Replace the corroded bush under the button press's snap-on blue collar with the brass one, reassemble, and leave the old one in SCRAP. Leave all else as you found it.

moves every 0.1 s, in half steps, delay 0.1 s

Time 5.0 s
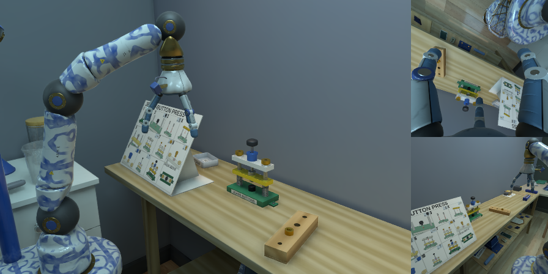C516 R479558476500600500441500581142t500418647i571541647m429541647e409536473

hold
R500496500
R500486500e500486500
R500470500e500468500
R500456500e500456500
R500448500e504456500
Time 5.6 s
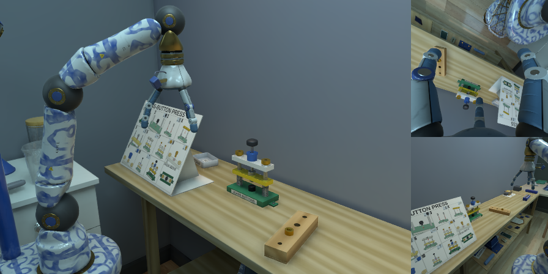C516 R479554476500600500441500581142t500418647i571541647m429541647e410534473

R500446500e507458500
R500452500e504458500
R500456500e500458500
R500458500e500456500
R500460500e498456499
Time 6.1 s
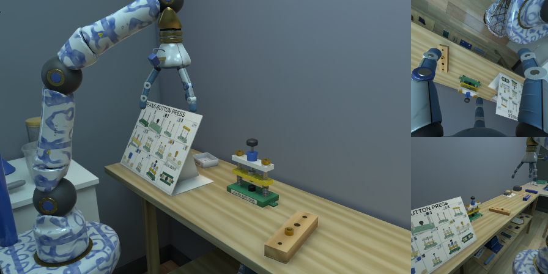C516 R479541476500600500441500581142t500418647i571541647m429541647e411522473

R500458500e498456499
R500456500e500456500
R500456500e500456500
R500460500e497456501
R500468500e493456500
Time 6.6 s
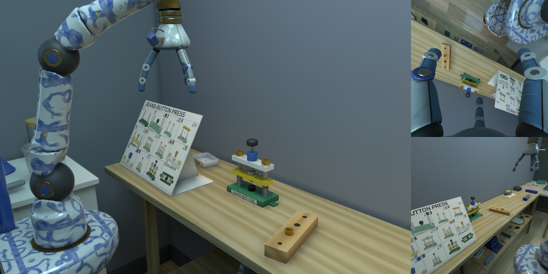C516 R479530476500600500441500581142t500418647i571541647m429541647e411511473

R500482500e493468500
hold
hold
hold
hold
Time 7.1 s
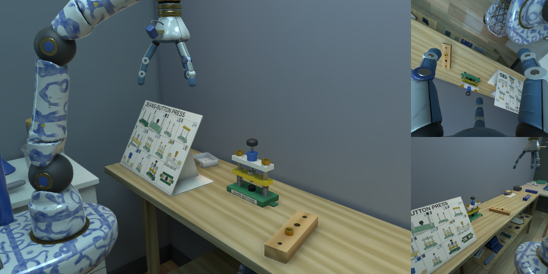C516 R479527476500600500441500581142t500418647i571541647m429541647e409504473

hold
B503499500
B510496500
B519492500
B528488500
B536485500
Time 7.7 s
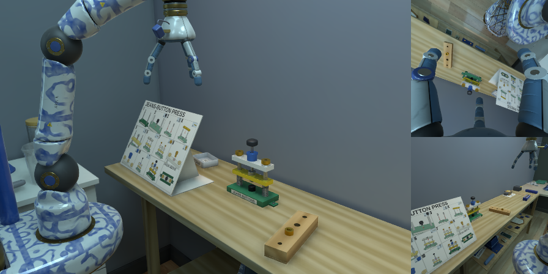C516 R485526477500600500441500581142t500418647i571541647m429541647e413505474

B541483500
B543483500
B542483500
B539484500
B534486500
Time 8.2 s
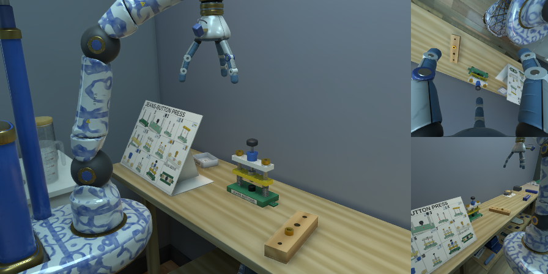C516 R509527484500600500441500581142t500418647i571541647m429541647e439505481

B526489500
B517493500
hold
hold
hold
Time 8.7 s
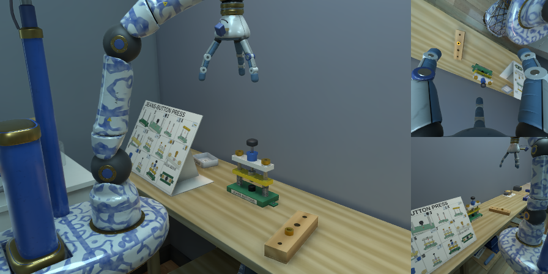C516 R518527486500600500441499581142t500418647i571541647m429541647e448505483

hold
hold
hold
hold
R505510515500502500500t500505500i495497500m505497500
R511522532500506500500t500511500i491495500m509495500
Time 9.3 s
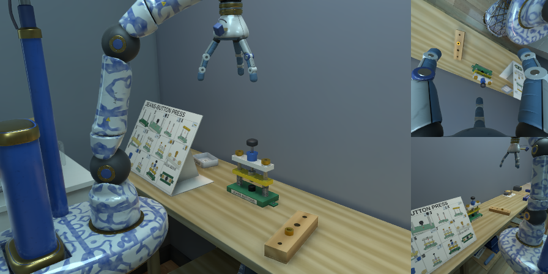C516 R517527486500600500441500581142t500418647i571541647m429541647e447505483

R518536555500510500500t500511500i490494500m510494500
R525550574500514500500t500509499i491495499m509495499
R529560586500516500500t500507500i491495500m509495500
R530562592501518498500t500505500i490494500m510495500
R530562592501518498500t500506500i490494500m510494500
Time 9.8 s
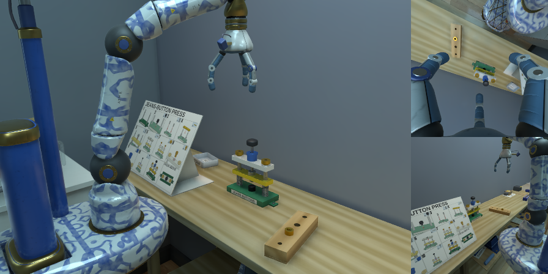C516 R523539503499600500451500587113t500434647i555532647m445532647e450505486

R529564593501518498500t500507500i490494500m510494500
R531564594501518498500t500508500i490494500m510494500
R531564594501518498500t500508500i490494500m510494500
R530562592501516498500t500508500i490494500m510494500
R530564592501516498500t500508500i496498500m504498500
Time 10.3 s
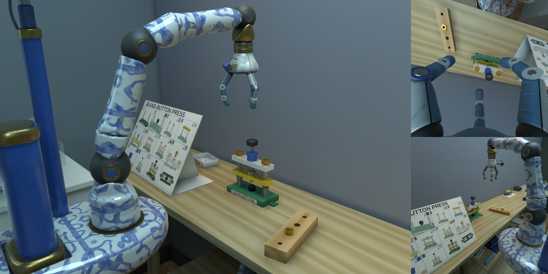C516 R530554525500600499464500593086t500444647i542524647m458524647e459508492

R530564592503518499500t500509500i495498500m504497500
R530566592503518499500t500511500i497498500m503498500
R529570586501516498500t500503500i494496499m506497499
R527572578501514498500t500514497i480488493m521488493
R522568560501512498500t500504500i500500499m501500500
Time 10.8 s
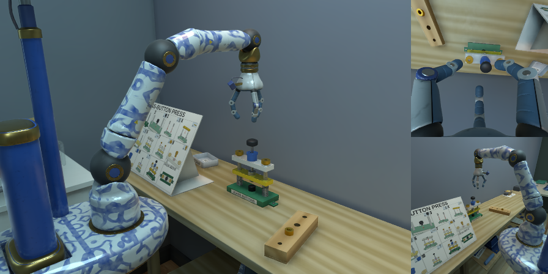C516 R538571548500600499479500598065t500457647i534519647m466520647e472516503

R514560542501508498500i505503501m495503501
R507544523501504498500i510506503
R504530509
R502516501
hold
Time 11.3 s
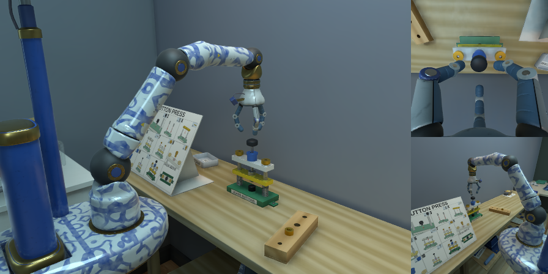C516 R541585558500600499485501599061t500461647i533519646m467519646e477522510

hold
hold
hold
R500510500t500505500i496498500m504498500
R500524500
R503538499t500505500i496498500m504498500
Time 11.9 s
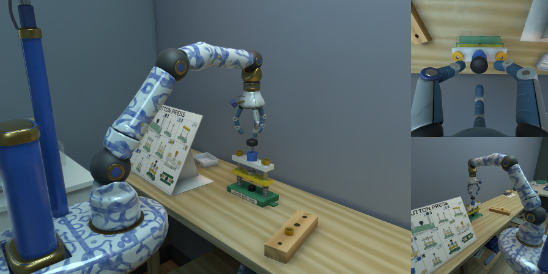C516 R541588558500600500485500599055t500465647i531518646m469518646e477522509

R502542497t500505500i496498500m504498500
R501536498t500505500i496498500m503498500
R500524500t500505500i496498500m503498500
R500512500t500505500i496498500m503498500
Rt500505500i496498500m503498500
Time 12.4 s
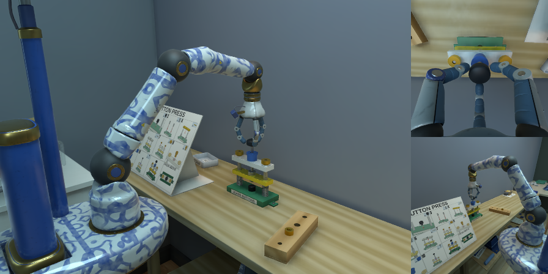C516 R542596558500600500485500599044t500472647i526515646m473516646e478522510

Rt500505500i496497500m503498500
Rt500501500i496497500m503498500
Ri501500500m503498501
Rt500505498i496497498m503498499
R500498500t500511496i489493495m510495496
R500490500t500513495i485491494m512493494
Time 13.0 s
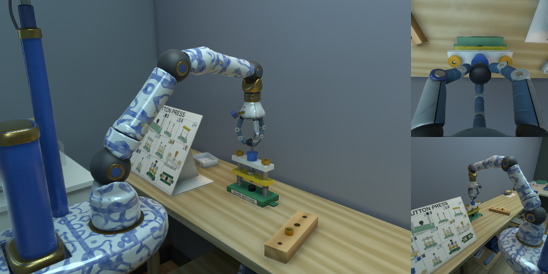C516 R542596558500600500485500599037t500475647i524514647m477513647e478522510

R500476500
R500458500
R498442499
R500420500t500513495i484491493m514492494
R501402498t500514494i483489492m515491493
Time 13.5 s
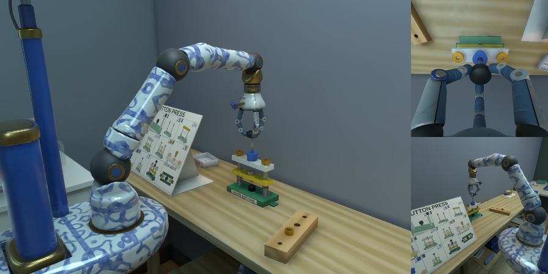C516 R542586558500600500485500599035t500476646i523514646m477513646e477522509

R504396493t500516493i481488490m517490491
R509400485
R521424461
R535454439i481488491m517490492
R545490420
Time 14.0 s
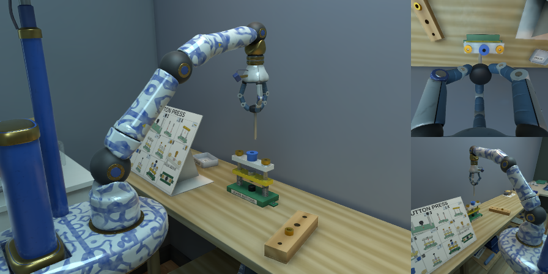C516 R545563553500600500485500599035t500477646i523514646m478513646e479524510

R550520411
R548542410
R548552414
R546556418
R545560420
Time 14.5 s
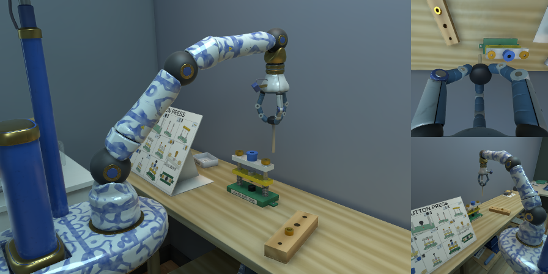C516 R557571530500600500485500599035t500477646i523514646m478513646e483523501

R542562420
R542562420
R543564423
R541568426
R535574435
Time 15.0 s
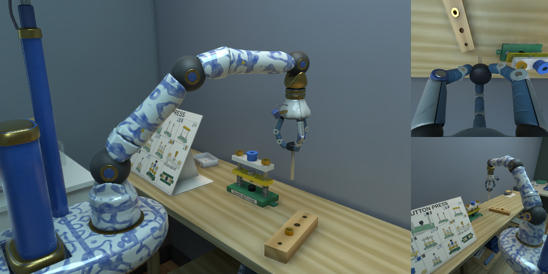C516 R569588510500600500485500599035t500477646i523514646m478513646e489526492

R530576443
R522568460
R513560475
R506544487
R503530495500500500500
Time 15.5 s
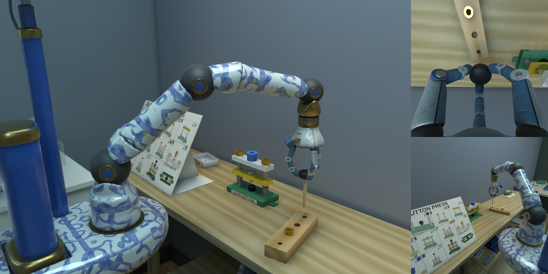C516 R575606499500600500485500599035t500477646i523514646m478513646e495532487

R500512500
hold
hold
R500498500
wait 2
R499502497
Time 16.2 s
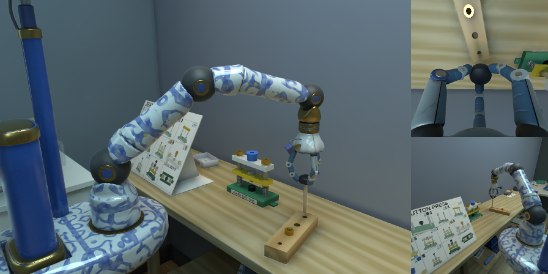C516 R575608498500600500485500599035t500477646i523514646m478513646e496533487

R501504494
R500508496
R501510498
R500514500
R500516500
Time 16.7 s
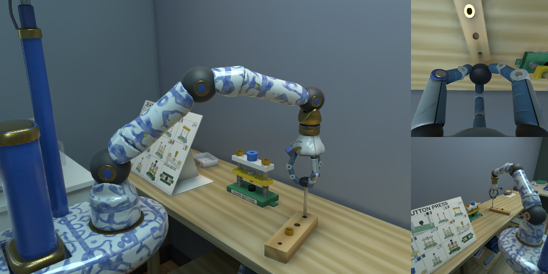C516 R575611498500600500485500599035t500477646i523514646m478513646e496533487

R500520500
R500524500
R500526500
R500524500
R498520499
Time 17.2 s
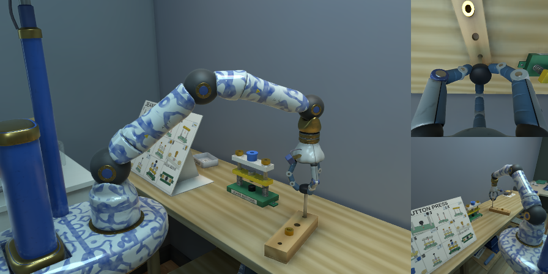C516 R575617498500600500485500599035t500477646i523514646m478513646e497534487

R500518500
R500514500
R500510500
hold
R498502499
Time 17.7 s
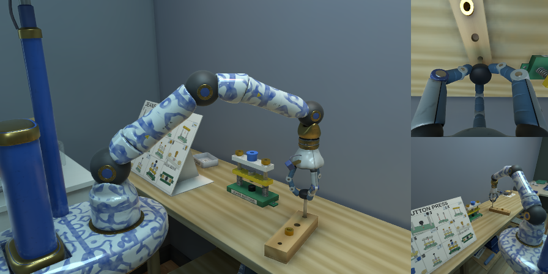C516 R575620498500600500485500599035t500477646i523514646m478513646e498536487

hold
hold
R500500500t500511495i486490493m513493494
Rt500504498i495497498m505498498
Rt500499500i500501500m499500500
Rt500499500i501501500m499500500
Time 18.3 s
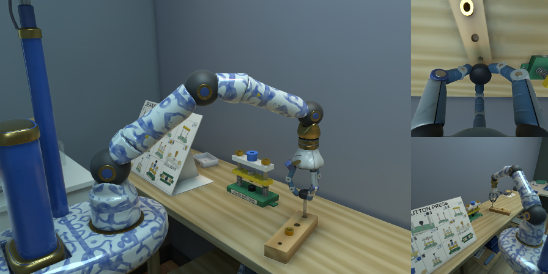C516 R575620498500600500485500599038t500475646i524514646m476514646e498535487

Rt500498500i501501500m499501500
R500496500t500498500i502501500m498501500
R500482500t500493500i505502500m495503500
R501460503t500489500i508504500m491505500
R495434511i506503500m494504501
R487416525
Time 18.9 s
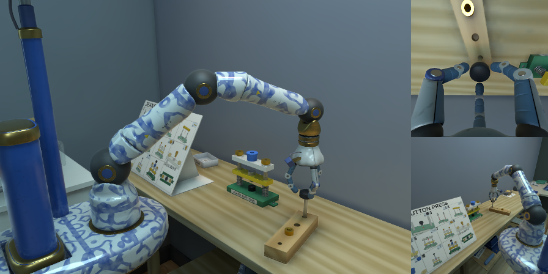C516 R575617498500600500485500599050t500468647i529517647m471517646e497534487

R471422550
R457436577
R448456592
R444470599
R444480602
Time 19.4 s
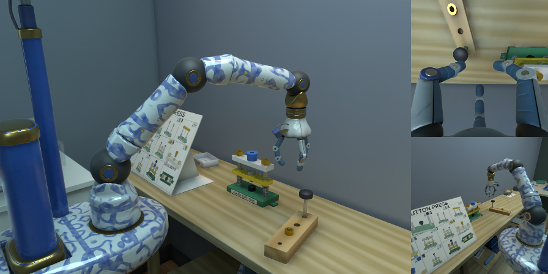C516 R567599513501600500485500599059t500463646i532519647m468519647e489526492

R444484602
R442486603
R442486603
R445492600
R448498595
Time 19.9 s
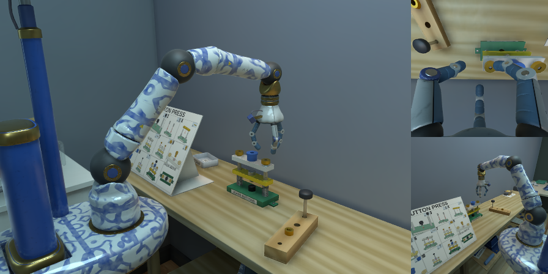C516 R552595539500600500485500599059t500463646i532519647m468519647e481522502

R456514579
R466526559
R481532535
R491528515
R498516503
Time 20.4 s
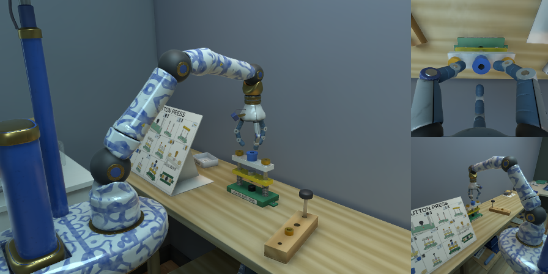C516 R542599558500600499485501599059t500463646i532519647m468519647e478523509

hold
hold
hold
hold
R501510498t500503500i497498500m503498500
R501520498t500505500i496497500m504497500
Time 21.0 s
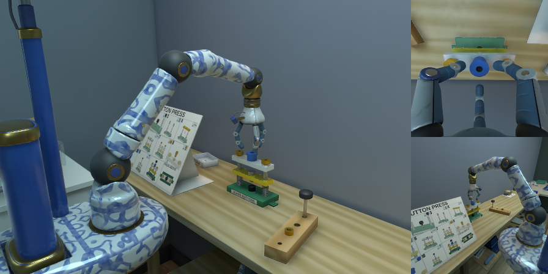C516 R542602558500600500485500599057t500463646i532518647m469519647e479523510

R501530498i496498500m504497500
R501534498t500504500i496498500m505497500
R500530500t500504500i496498500m505497500
R500520500t500504500i496498500m505497500
R500508500t500504500i496498500m505497500
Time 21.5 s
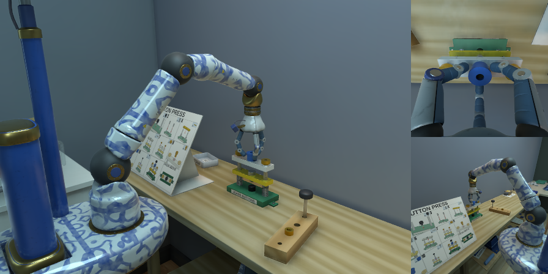C516 R542609558500600500485500599042t500471646i526515647m476514647e480524510

Rt500504500i496498500m505497500
Rt500504500i496497500m505497500
Rt500504500i496497500m500500499
Rt500501500i499499500m503498499
Rt500510496i486492494m516491493
Rt500518492i476487487m526485486
Rt500519491i475486485m526485484
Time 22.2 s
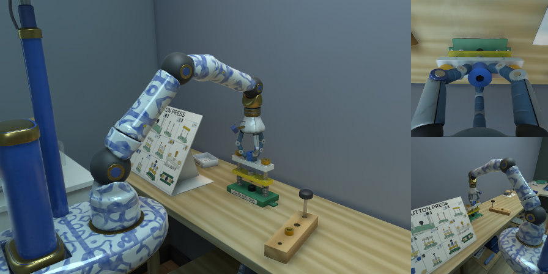C516 R542609558500600500485500599033t500476646i522512647m479512647e480525510

Rm526486485
hold
Rt500517492
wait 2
R498496499
hold
Rt500519491i474487485m527486484
Rt500521489i471485482m530485481
Rt500524488i468484479m533483478
R498492499t500525487i467483478m534482477
R500486500t500521489i469484480m532484479
R500480500t500516493i475487486m526488486
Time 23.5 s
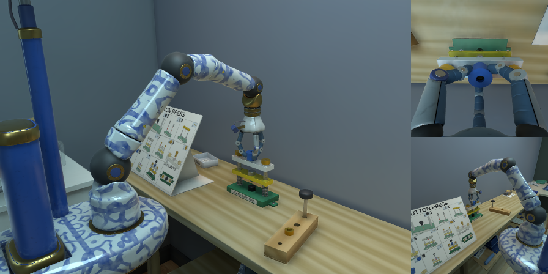C516 R542609558500600500485500599031t500478645i521512646m479511646e480524510

R500478500
R500482500m527489486
hold
hold
hold
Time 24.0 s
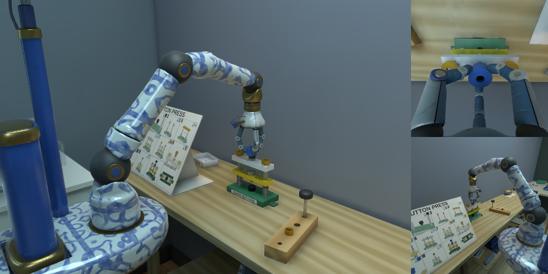C516 R542604558500600500485500599031t500477645i521512646m479511647e479524510

hold
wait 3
R500480500t500514494i478489488m524491488
R500458500t500512495i480491490m522492490
R500428500t500510496i481492491m520493491
R498408496i482492491m519493491
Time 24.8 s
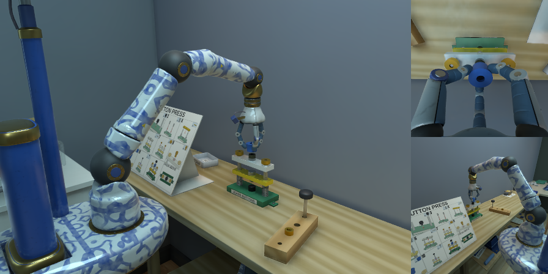C516 R542599558500600500485500599032t500477645i522513646m480512647e479523509

R489400491
R479410485t500511495i479491490m521492490
R463452472t500512495i477490489m522491489
R452500463m522490489
R447546460i478490489
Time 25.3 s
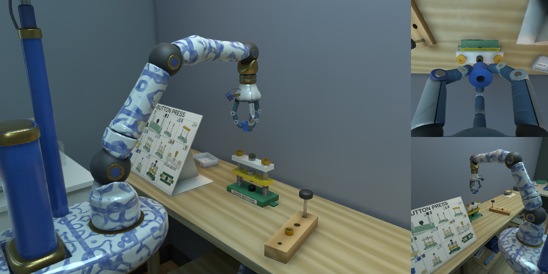C516 R536580554500600500485500599032t500477645i522513646m480513647e473518506

R448578463m522491489
R451594465
R456598468
R463602472i478491490m521491490
R470606477
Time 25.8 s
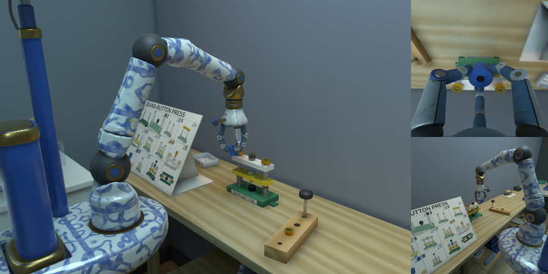C516 R523602545500600500485500599032t500477645i522513646m480513647e463511499

R476608483
R479608485
R483606490
R488600493
R493588496
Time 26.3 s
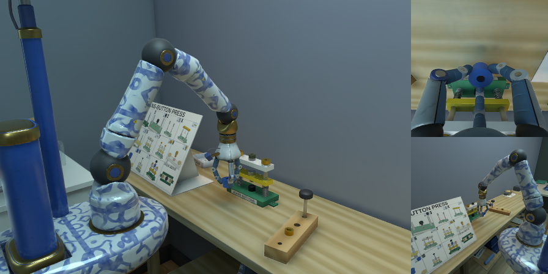C516 R518630541500600500486500599032t500477645i522513646m480513647e469514502

R497570498
R498550499
R498532499
R498518499t500509497i481493492m519493492
R500510500t500506498i484494494m516495494
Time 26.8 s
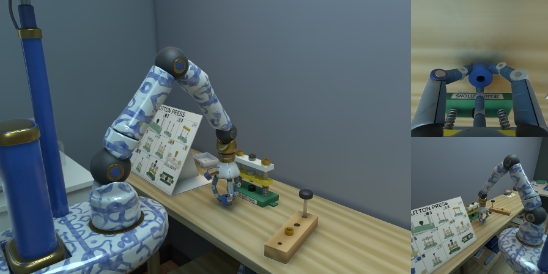C516 R517645540500600500486500599032t500477645i522513646m480513647e477521507

R500506500i483493493m516494493
R500504500
hold
Rt500508497i482493492m517494492
Rt500509496i480492491m519493491
Rt500511495i478491490m521492490
Rt500512495i477491489m522491490
hold
Rt500508497i483493493m517494493
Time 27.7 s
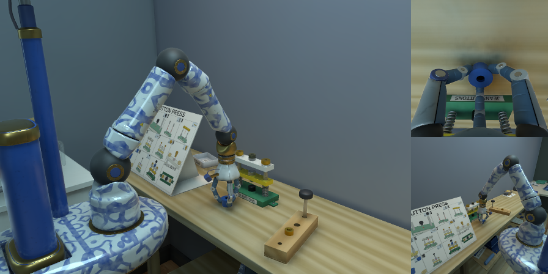C516 R517646540500600500486500599033t500477646i522514646m480513647e477521507

R500500500t500503499i494497498m506498498
Rt500499500i501500500m499500500
Rt500499500i501501500m499501500
R500500500t500498500i501501500m499501500
Rt500498500i501501500m499501500
Rt500494500i505503500m494504500
Rt500491501i507504500m491505500
R500496500i505503500m493503500
R500482500i503501500
R500464500t500498500
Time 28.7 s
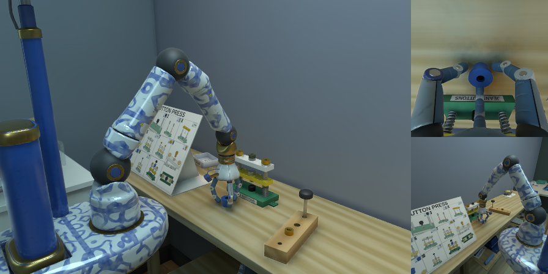C516 R517646540500600500486500599052t500467647i530518647m471518647e477521507

R501438498
R504414500
R505398503
R509392508
R516392512
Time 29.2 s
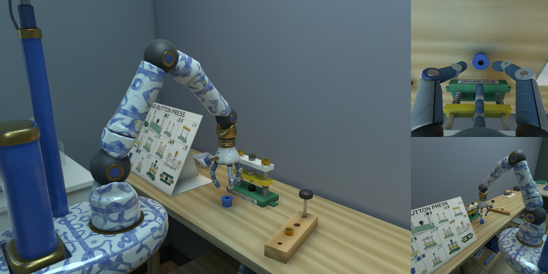C516 R518628540500600500486500599055t500465647i531518647m470518647e468514502

R526396518
R540406530
R556420542
R569446552
R576472556
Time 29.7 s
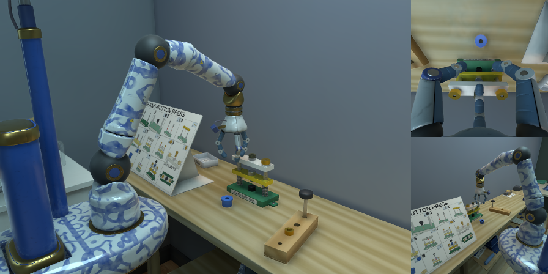C516 R526603546500600500485500599055t500465647i531518647m470518647e465512500

R570494550
R557508540
R534518525
R516522512
R505514503
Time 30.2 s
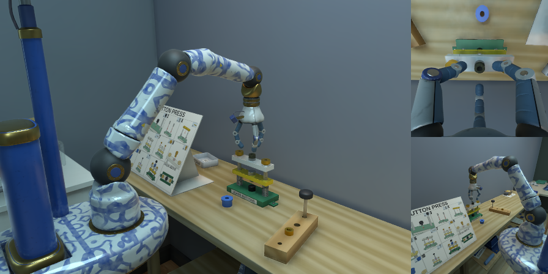C516 R541601558499600500485500599055t500465647i531518647m470518647e479523510

hold
hold
hold
hold
R500516500t500505500i496498500m505497500
R500530500
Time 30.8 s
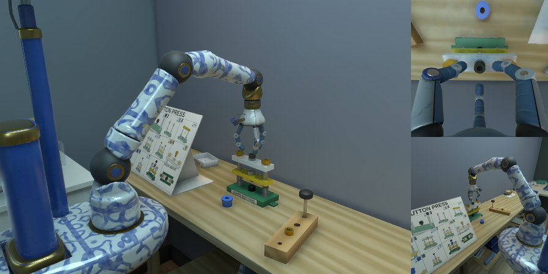C516 R542602558500600500485500599055t500465647i531518647m470518647e479523510

R502532501t500505500i496497500m505497500
R500526500t500505500i496497500m505497500
R500516500t500505500i496497500m505497500
Rt500505500i495498500m505497500
Rt500505500i495498500m505497500
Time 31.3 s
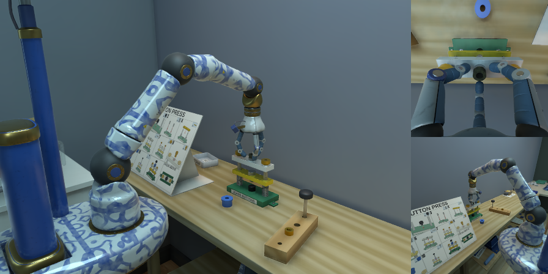C516 R542609558500600500485500599039t500473647i525514647m477513647e481525510

Rt500505500i495498500m505497500
Rt500505500i496497500m505497500
Rt500505500i496497500m505497500
Rt500505500i496497500m505497500
Rt500500499i495497500m501499499
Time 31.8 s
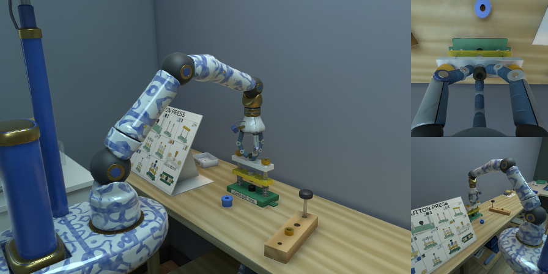C516 R542609558500600500485500599024t500480647i519511647m483510647e481525510

Rt500506498i493496497m508495496
Rt500516492i482490489m520488488
Rt500520490i478487485m524486484
hold
Rt500518491m523487485
R498498499m522488486
R498496499
R498490499
R500480500
R500472500t500520489i476485483m525487483
